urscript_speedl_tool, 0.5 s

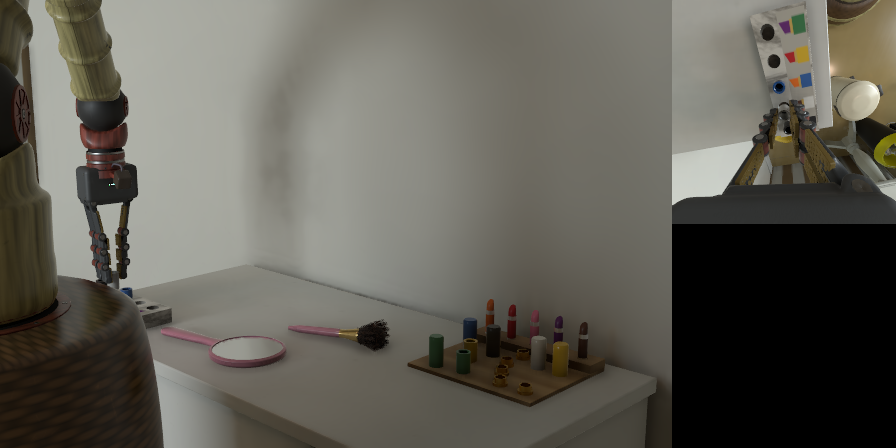R -388 406 1565, 0 100 0, -82 0 -57, 18. Base. Camera 477, 0 21 98, 100 1 0

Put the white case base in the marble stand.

speedl(in_tool([0.000, 0.000, 0.016, 0.00, 0.01, -0.21]), a=5)
rq_move(240)
set_base([0.000, 0.000, 0.000])
